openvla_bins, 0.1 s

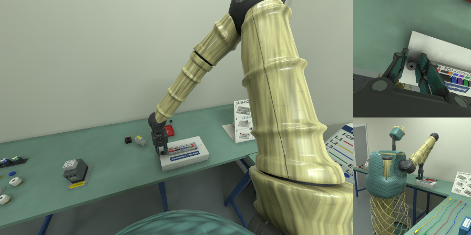R -89 196 701, 1 78 62, 96 -18 21, 28. Base. Camera 675, 0 -78 -62

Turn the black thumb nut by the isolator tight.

131 133 122 128 128 128 64 128 128 128
